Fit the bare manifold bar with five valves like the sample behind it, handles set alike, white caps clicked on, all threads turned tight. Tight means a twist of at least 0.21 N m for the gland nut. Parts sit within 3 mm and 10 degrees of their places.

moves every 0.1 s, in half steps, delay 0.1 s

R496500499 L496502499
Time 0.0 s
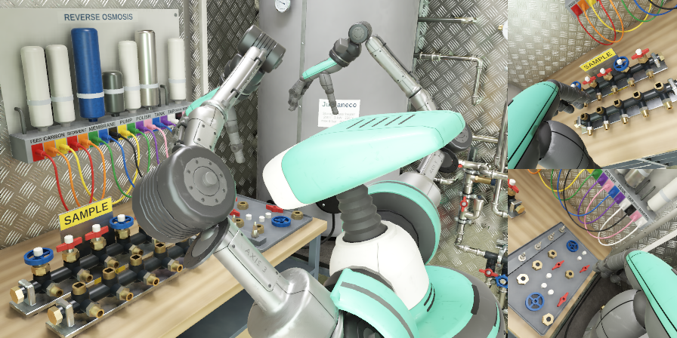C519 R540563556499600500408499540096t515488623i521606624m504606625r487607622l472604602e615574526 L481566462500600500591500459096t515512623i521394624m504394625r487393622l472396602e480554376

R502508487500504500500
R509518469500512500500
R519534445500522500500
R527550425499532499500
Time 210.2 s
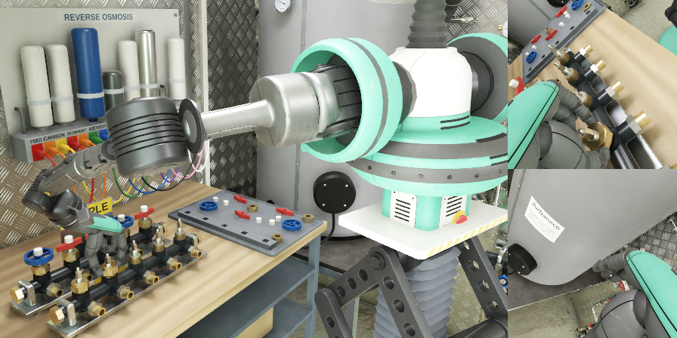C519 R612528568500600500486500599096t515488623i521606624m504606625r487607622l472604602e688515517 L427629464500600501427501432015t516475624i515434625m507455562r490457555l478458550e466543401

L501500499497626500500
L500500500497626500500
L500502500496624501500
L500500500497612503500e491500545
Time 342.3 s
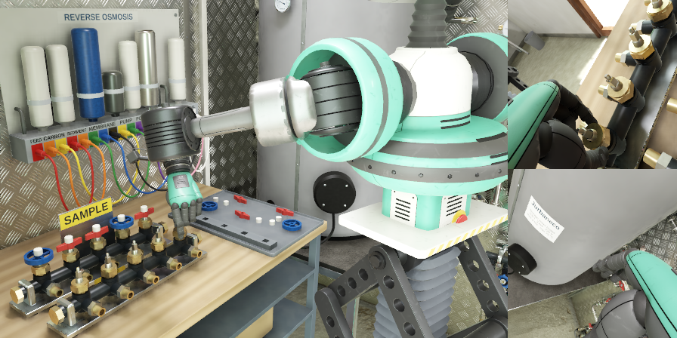C519 R612528568500600500486500599096t515488623i521606624m504606625r487607622l472604602e688515516 L457629506501600500472500596015t514474624i515433625m507455563r490457556l478458551e464555454

hold
hold
Lt500489498i502512497
Lt500499500i500501500
Lt500501500i500499500
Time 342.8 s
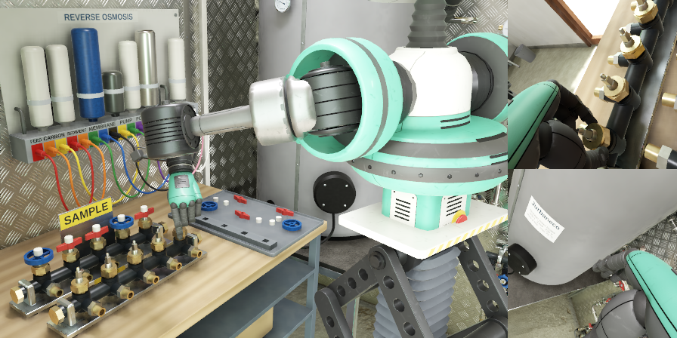C519 R612528568500600500486500599096t515488623i521606624m504606625r487607622l472604602e688515516 L457629506501600500477500597015t514475624i515433625m507455563r490457556l478458551e463554455

Lt500501500i500499500
Lt500501500i500498500
Lt500502500i500498500
Lt500508500i500492500m500501504r500501502l500501501
Lm500501506r500502506l501502505
Lt500505500r500501504l500501503
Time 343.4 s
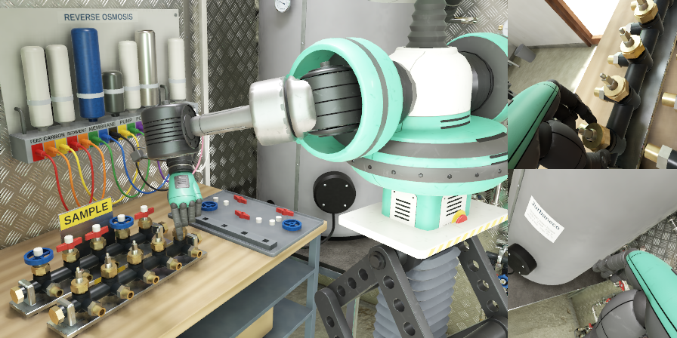C519 R612528568500600500486500599096t515488623i521606624m504606625r487607622l472604602e689515516 L457629506501600500477500597023t515479625i515428626m507456564r490457556l478458551e463554455

Lt500501500m500502506r500502506l501502504
Lm500500509l501502503
Lm500499509
Lm499498507r500500502l500500502
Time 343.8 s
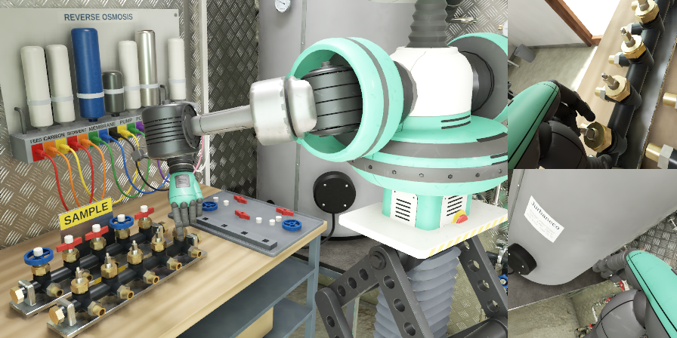C519 R612528568500600500486500599096t515488623i521606624m504606625r487607622l472604602e689515516 L457628507501600500477500597029t514484625i515423626m506458571r490460564l479461557e463554455

Lm499498504r500500502
hold
L500498500l500499501
L501498501500486500500
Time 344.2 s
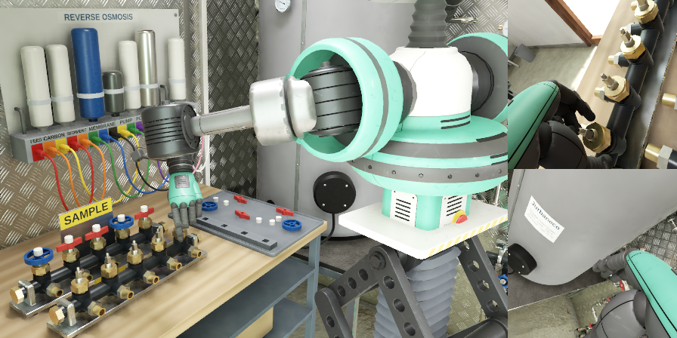C519 R612528568500600500486500599096t515488623i521606624m504606625r487607622l472604602e688515516 L457629506501600500477500597030t514484625i515423626m506455578r490460566l478461559e463554455

L504498501501458501500
L506498503500428503500m501501497e499504490
L504500501499404501500
L501500501500390500500
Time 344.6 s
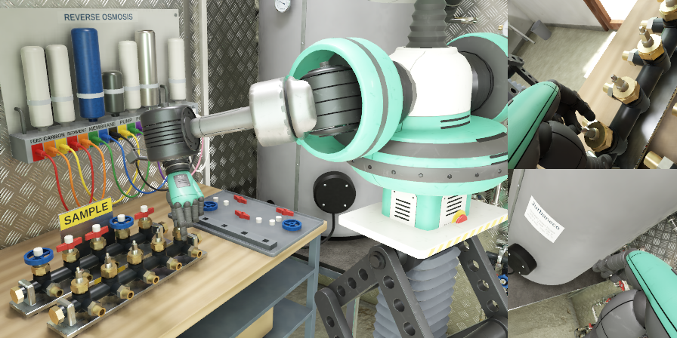C519 R612528568500600500486500599096t515488623i521606624m504606625r487607622l472604602e688515516 L458628507500600500452500588030t514484625i515423626m506456578r490460566l478461560e463555454

L500500500501384499500m500500498
L499498499503382500500e485498422
L501500499503384500500
L501500499503384500500
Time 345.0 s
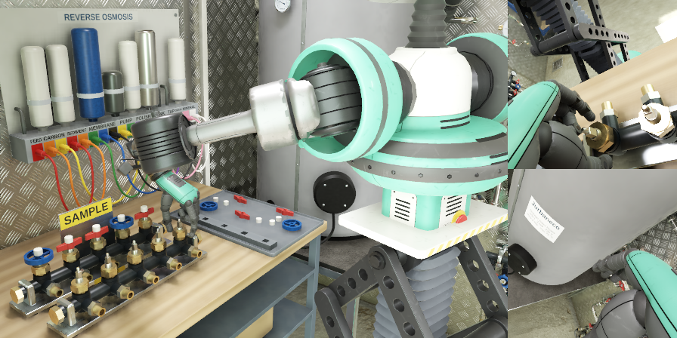C519 R612528568500600500486500599096t515488623i521606624m504606625r487607622l472604602e688515516 L458628507500600500404500527030t514484625i515423626m506456575r490460566l478461560e461556444

L500500500501382499500
L500498500500382500500
L500500500501382501500e506466401
L501500499501388501500
